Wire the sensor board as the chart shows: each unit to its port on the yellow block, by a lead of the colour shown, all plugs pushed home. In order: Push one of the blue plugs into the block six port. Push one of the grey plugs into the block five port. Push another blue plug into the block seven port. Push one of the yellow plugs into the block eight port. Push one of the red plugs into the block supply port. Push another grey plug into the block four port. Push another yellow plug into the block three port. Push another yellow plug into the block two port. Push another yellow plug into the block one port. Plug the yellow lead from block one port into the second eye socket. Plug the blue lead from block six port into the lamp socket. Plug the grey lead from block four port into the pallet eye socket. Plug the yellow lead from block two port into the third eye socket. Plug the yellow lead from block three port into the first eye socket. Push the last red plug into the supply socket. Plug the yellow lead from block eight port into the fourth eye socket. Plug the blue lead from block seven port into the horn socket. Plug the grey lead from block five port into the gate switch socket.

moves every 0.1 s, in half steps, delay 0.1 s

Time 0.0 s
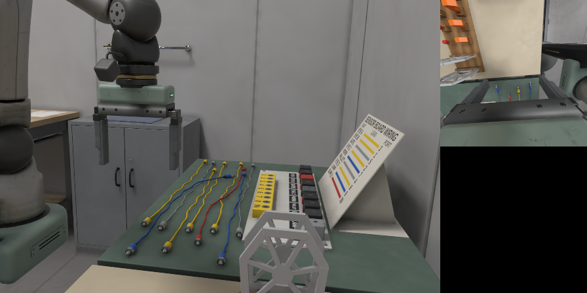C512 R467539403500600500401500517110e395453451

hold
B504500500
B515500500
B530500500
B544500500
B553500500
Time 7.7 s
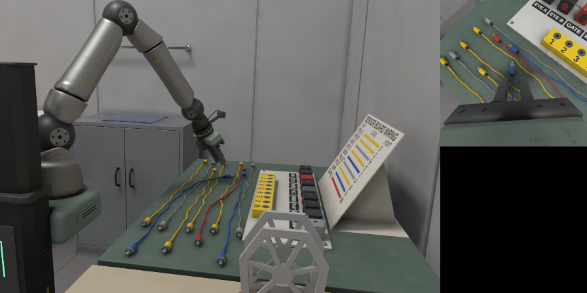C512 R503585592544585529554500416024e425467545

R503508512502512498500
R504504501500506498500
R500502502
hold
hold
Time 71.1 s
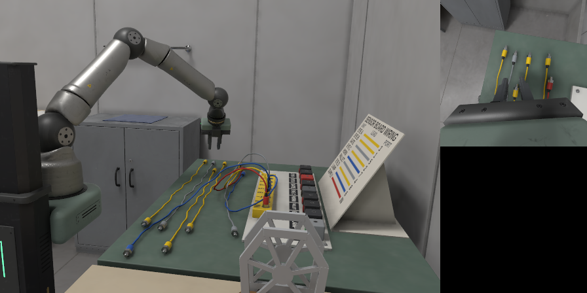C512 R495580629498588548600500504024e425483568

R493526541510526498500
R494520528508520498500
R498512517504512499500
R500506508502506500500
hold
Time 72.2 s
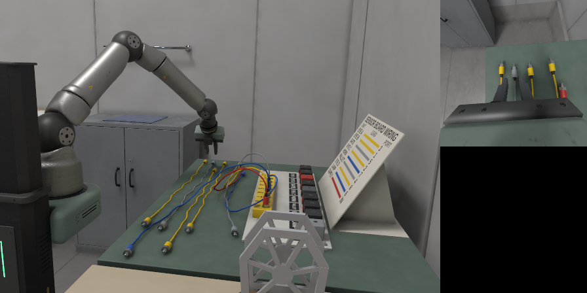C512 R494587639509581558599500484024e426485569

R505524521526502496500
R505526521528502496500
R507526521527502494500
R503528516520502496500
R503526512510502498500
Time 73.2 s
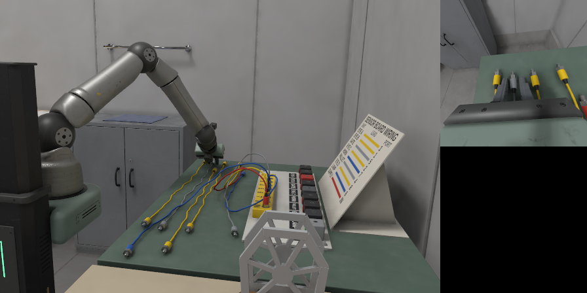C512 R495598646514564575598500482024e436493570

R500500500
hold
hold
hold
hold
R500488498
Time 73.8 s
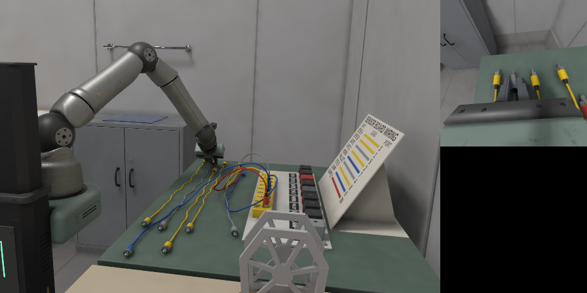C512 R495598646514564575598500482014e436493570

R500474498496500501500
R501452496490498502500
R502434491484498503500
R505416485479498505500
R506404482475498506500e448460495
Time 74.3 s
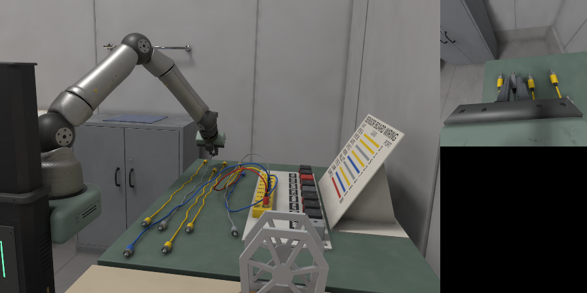C512 R496583644512572568599500483014e430484565

R507398478470498505500e444470506
R506396474466498505500
R509402467466498505500
R512412462466498505500
R515428449466498505500
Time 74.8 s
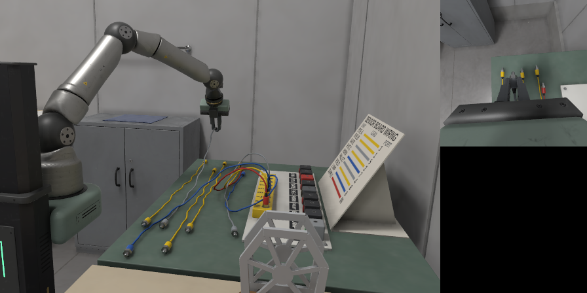C512 R499554634506591541599500485014e419478566

R518448433466498505500
R522470415466496505500
R528486404466496505500
R530496397466496505500
R529500393466498505500
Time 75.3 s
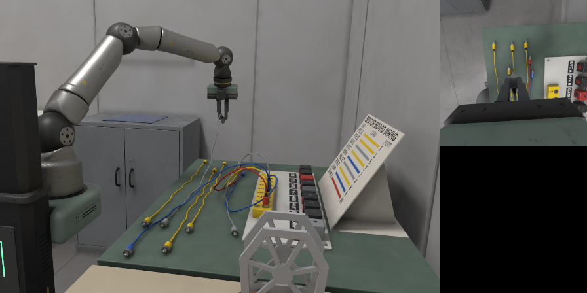C512 R506548609502599511599500487014e422479565

R529500393466498505500
R529500393466496505500
R531500393466498505500
R532500397468498503500
R536508402466496503500
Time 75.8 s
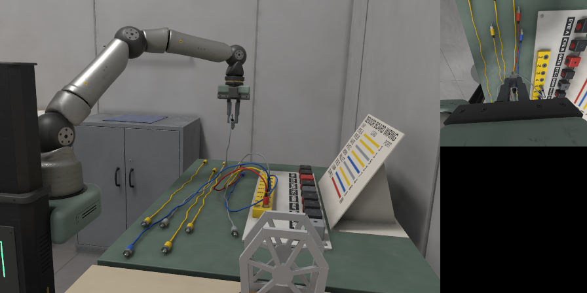C512 R514547582498599483599500489014e429482564

R542520411466498503500
R553538427466498503500
R562550437468498503500
R569560450468498503500
R572566453468496503500
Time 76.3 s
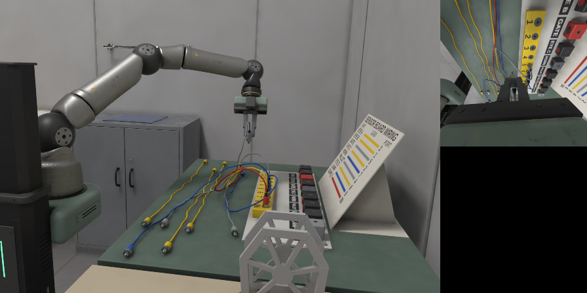C512 R529558562495588453600500491014e444499568

R567572459472496502500
R558574465476498501500
R543570472482498500500
R526564478488498501500
R507548486
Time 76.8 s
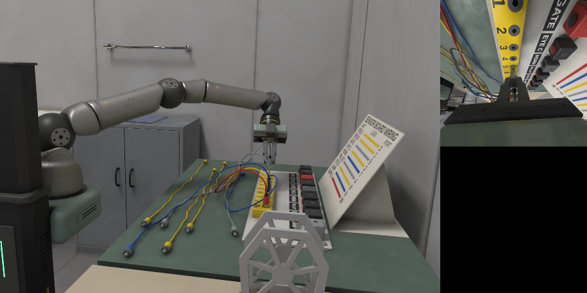C512 R543579553495576435600501493014e459523565

R498536492
R495520497
R496508499
R496502501
hold
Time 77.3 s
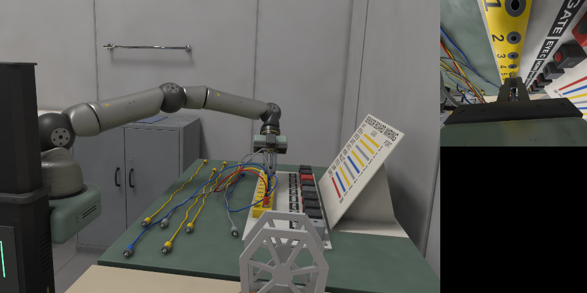C512 R542583552495576435600500493014e458524567

hold
hold
hold
R500508500498500498500
R500516500497500497500
R500520500
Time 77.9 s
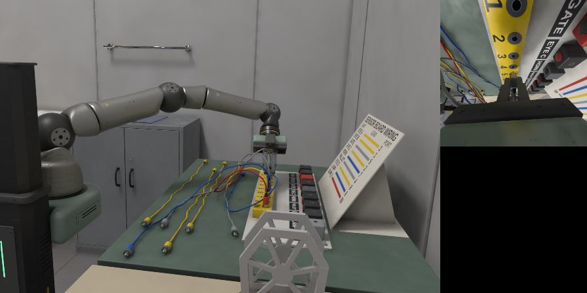C512 R542584552496575434600500493014e458525567

R500518500
R498522500500500502500
R496526499498500502500
R492528500499502504500
R489528498502502508500
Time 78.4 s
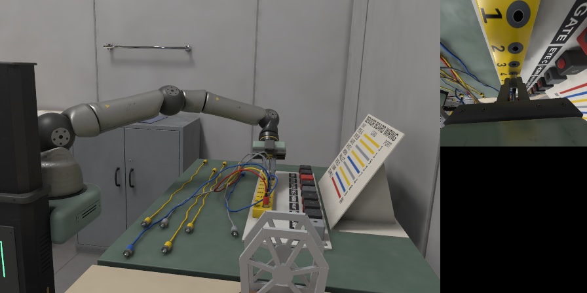C512 R542588552497574433600499494014e458528568

hold
hold
R496508499502502502500
R502498500503502497500
R502494500
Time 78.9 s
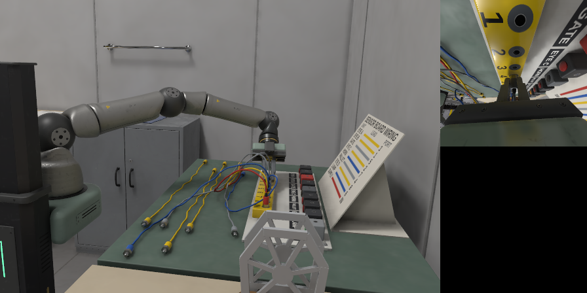C512 R542589552496575434600499493014e458528568

hold
hold
hold
hold
R500498500
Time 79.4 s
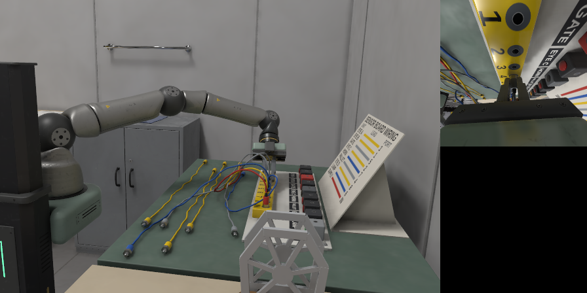C512 R542589552496576435600499493014e458527568

R500500500500500500510
hold
hold
hold
R498502500
hold
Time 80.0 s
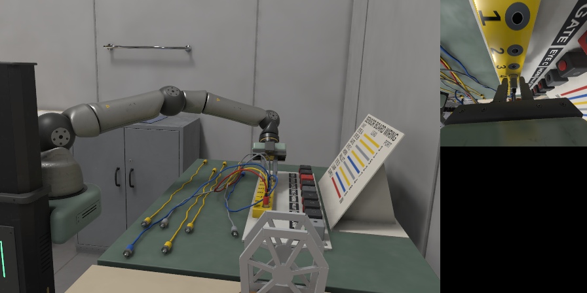C512 R542589552496576435600499493024e458527568

hold
hold
R500492508
R500480518504500499500
R497466531510502498500
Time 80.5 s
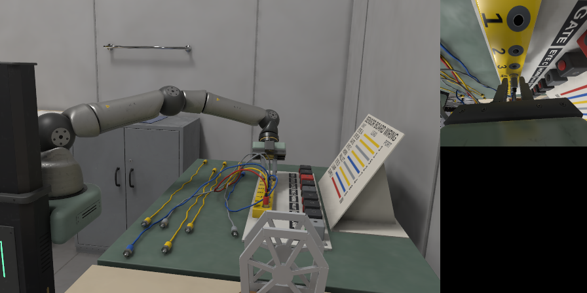C512 R542587554496576435600499493024e458526568

R493452543514502499500
R487442554522502499500
R480440560528502498500
R472450566532502497500
R467466571534502498500
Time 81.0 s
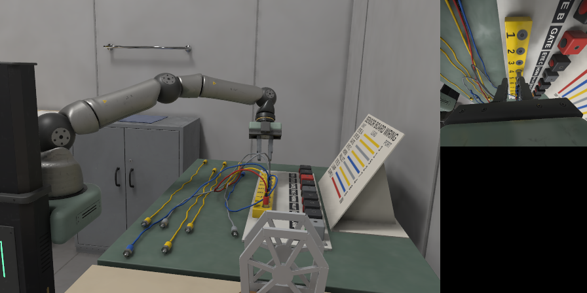C512 R537573569497589454600499491024e454513567

R464482576536502498500e461448511
R462496578536504496500e460454513
R459506583534504497500e461454509
R459510583536502496500e462454506
R459512583536502496500
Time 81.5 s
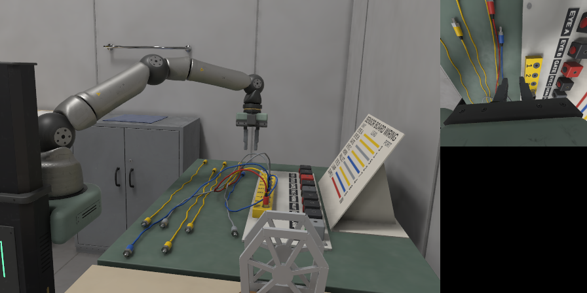C512 R525572593499599490599499488024e443500569

R459512583536504496500
R459512583536504496500
R459512581536502496500
R459514581536502494500
R461518580536504494500
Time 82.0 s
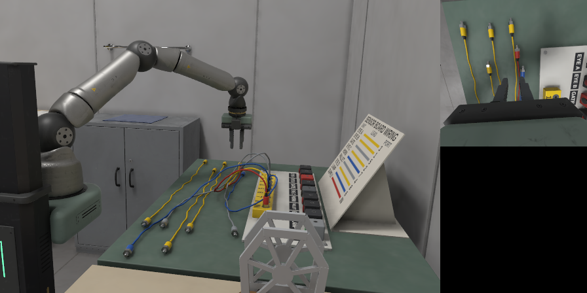C512 R514576616504597524599500484024e434490569

R464526580536504494500
R469532574534502495500
R475534563532502495500
R481534553528502496500
R488526538520502498500
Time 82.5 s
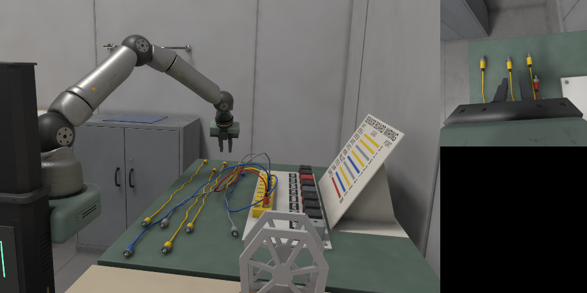C512 R507584633509587548598500482024e433488568

R493518522512502497500
R496508511
hold
hold
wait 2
R501508506508498498500
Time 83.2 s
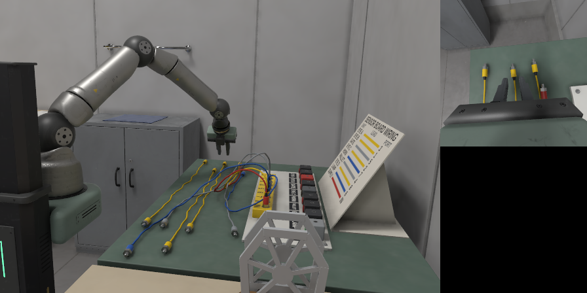C512 R506586636510584553598500481024e434488567

R501514512514498499500
R503520516522498497500
R502524520528496496500
R504526520528496496500
R504526520526496496500
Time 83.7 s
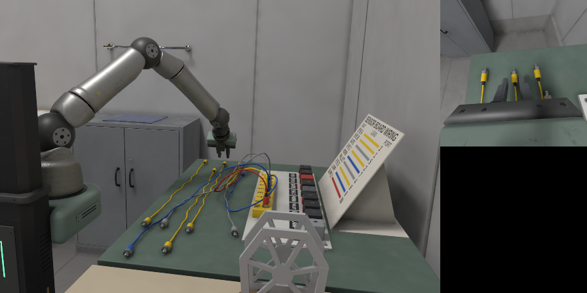C512 R506591640510573567599501484024e444491561

R504526518520498496500
R503524512512498497500
R500520508
R501514506502500500500
R500508502
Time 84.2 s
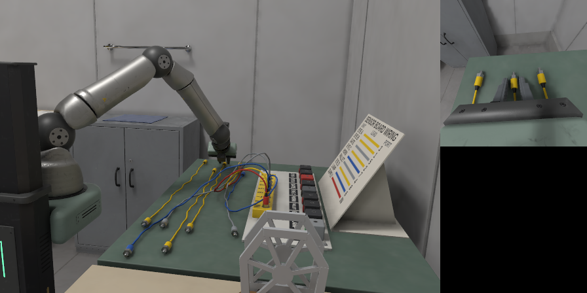C512 R507598644511564576599500486024e450497560

hold
R500500500
R500500500500500500476
hold
hold
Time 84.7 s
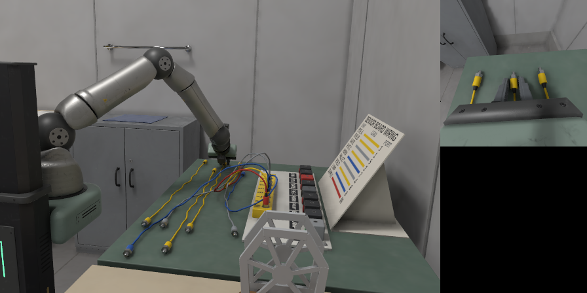C512 R507598644511564576599500486014e450497560

hold
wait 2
R500488500498500500500
R500474500496500501500
R501454496490498502500
R502436489484498502500
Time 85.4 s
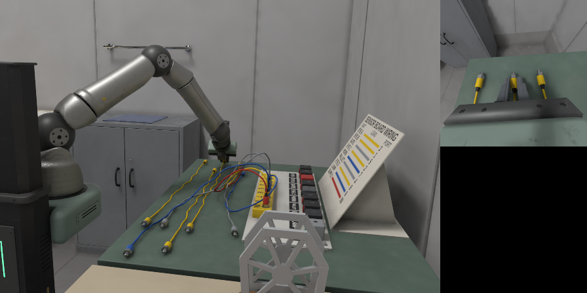C512 R507593644510567574599501486014e447494560

R502416483476496503500
R502404481470496505500
R505400478466496503500
R505400474464494504500
R506402470464494504500
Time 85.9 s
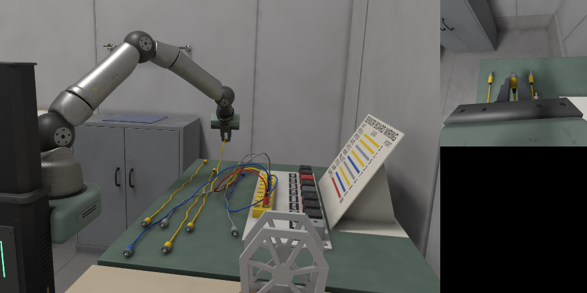C512 R508564637504586550600500491014e433484563

R506410464464496504500
R509426449464496504500
R512446434464494504500
R516468416464494502500
R518484404464494502500
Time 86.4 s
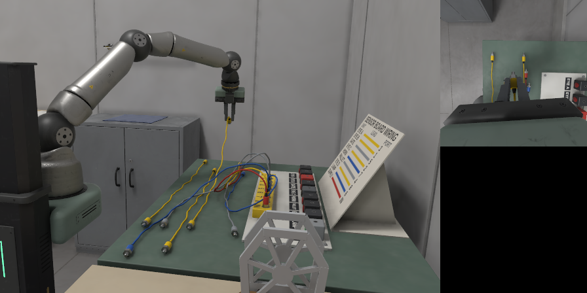C512 R512548619501598519600500495014e432484564

R518494396464494504500
R519498391464494502500
R519500391464494502500
R519500393464492502500
R527508400464494502500
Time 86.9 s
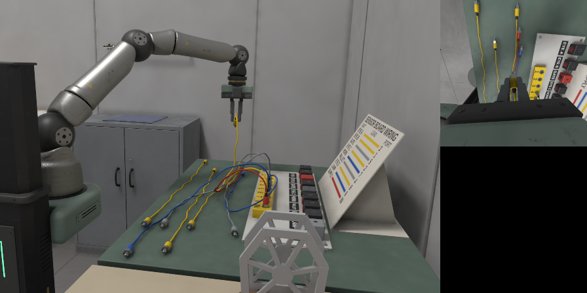C512 R517547590500599486600500500014e434484563

R535518408463494500500
R548536420463494500500
R557548434463494500500
R564560447465494498500
R567568452465494498500
